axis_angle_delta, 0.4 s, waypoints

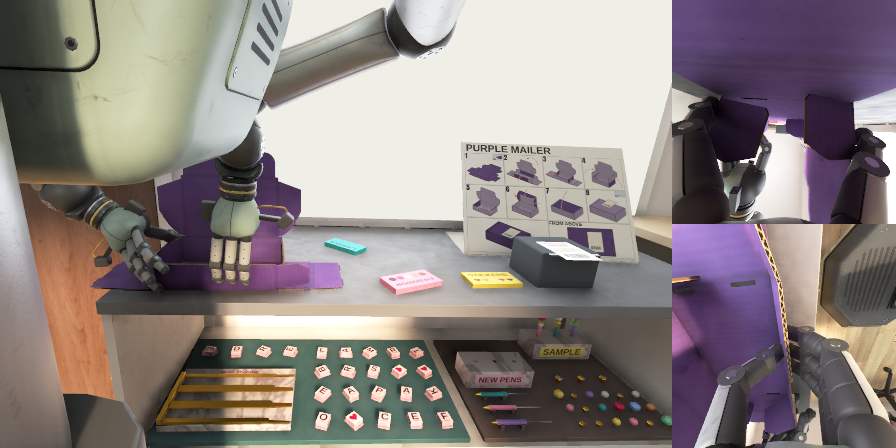R 439 -14 756, 7 10 -99, -100 -1 -7, 0, tips 0 -7 144, 23 6 146, 0 7 146, -23 8 147. L 506 109 754, 1 -83 -56, 100 0 2, 126, tips 0 89 137, 23 -78 144, 0 -102 129, -23 -90 136. Base. Camera -163 -166 1029, 96 -4 -28, -4 -100 4

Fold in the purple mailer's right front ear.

right position: 0.0 0.0 -0.1; rotation: -0.86 -0.18 -0.48 0.1; gripper: 0.0; thumb: 0.0 -0.1 0.0; index: 0.0 0.0 -0.1; middle: 0.0 0.1 0.0; ring: 0.0 0.1 0.0
left position: 0.0 0.0 0.0; rotation: -0.26 0.62 0.74 0.8; thumb: 0.0 -2.4 1.0; index: 0.0 0.9 0.3; middle: 0.0 0.9 0.7; ring: 0.0 1.0 0.5
base: 0.0 0.0 0.0
